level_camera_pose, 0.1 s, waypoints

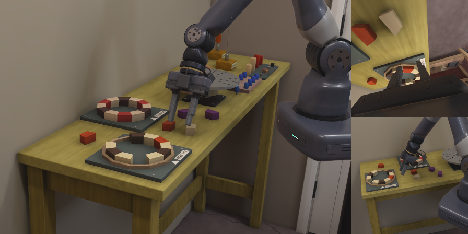R 37 479 1260, -19 89 -42, 91 0 -42, 40. Base. Camera 552, 2 35 94, 100 -5 0
R509620565481589458591500458040 B500500500

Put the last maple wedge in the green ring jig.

R512621571484589457594501466040
